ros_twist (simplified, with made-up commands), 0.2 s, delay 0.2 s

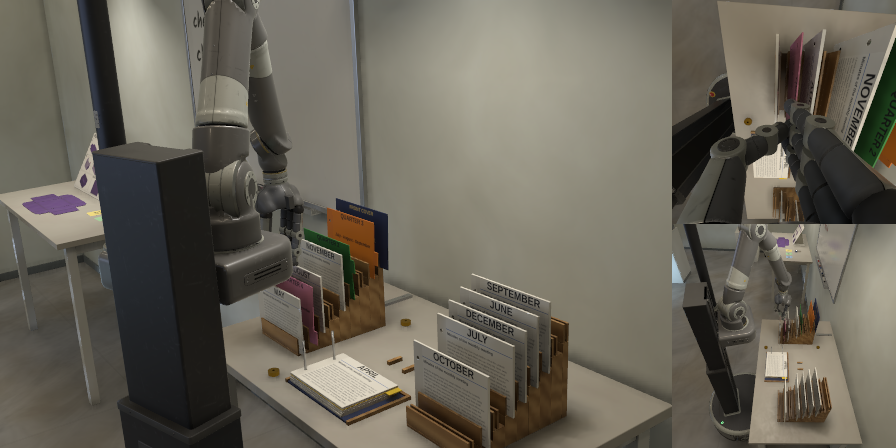R 392 188 251, 2 -2 -100, 97 -25 3, 0, tips 0 -6 172, 30 8 189, 0 10 189, -30 7 188. Base. Camera -889 -1152 861, 71 64 -28, 66 -75 -6

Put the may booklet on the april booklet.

twist: {linear: {x: 0.004, y: 0.126, z: -0.083}, angular: {x: -0.10, y: -0.42, z: 0.00}}
gripper: {position: 0.000}
thumb: {thumb_x: 0.000, thumb_y: 0.000, thumb_z: 0.000}
index: {index_x: 0.000, index_y: 0.000, index_z: 0.000}
middle: {middle_x: 0.000, middle_y: 0.000, middle_z: 0.000}
ring: {ring_x: 0.000, ring_y: 0.000, ring_z: 0.000}
cmd_vel: {linear: {x: 0.000, y: 0.000}, angular: {z: 0.00}}
